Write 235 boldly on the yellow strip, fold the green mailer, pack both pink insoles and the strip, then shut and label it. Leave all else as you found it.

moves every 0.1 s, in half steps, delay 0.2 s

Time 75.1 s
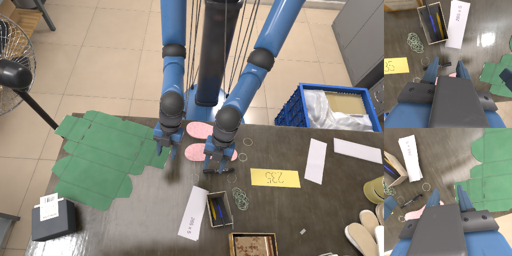C562 R483704329490593464404500527045e490672427 L526705318490593464404500527045e572661408

B488447497
B488446496
B488446496
B488447496
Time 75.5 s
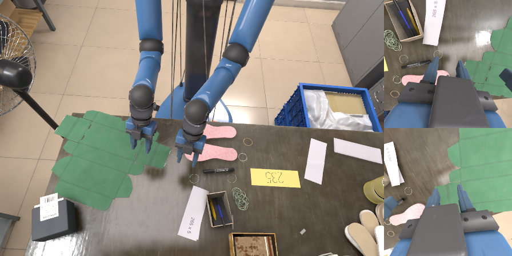C562 R458704336490593464404500528045e467672433 L501705323490593464404500528045e549661413

B488447496
B489449496
B489451497
B489453497
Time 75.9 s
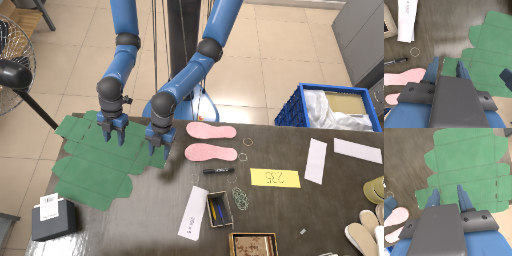C562 R433704343489593464404500529045e443672440 L476705330490593464404501529045e524661419

B490456497
B491460497
B492465497
B494469498
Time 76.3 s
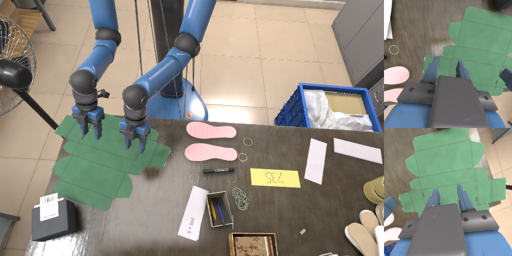C562 R411704349489593464405500530045e421672446 L454704335489593464405501530045e503661424

B495474498
B495479499
B496485499
B498490499
